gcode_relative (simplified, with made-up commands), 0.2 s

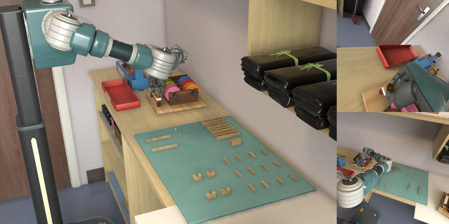R 464 148 84, 0 0 -100, -58 82 0, 8, tips 16 31 124, 16 63 125, 7 44 66, -9 40 58, -21 40 53. Base. Camera -56 -1569 833, 28 86 -43, 94 -33 -4

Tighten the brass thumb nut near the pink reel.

G91 G1 X0.0 Y0.0 Z0.0 A0.0 B0.0 C-8.0 S0.0
M100 (middle) 0.0 0.0 -1.5
M100 (ring) -0.9 1.2 -1.8
M100 (little) -0.1 0.8 -1.0
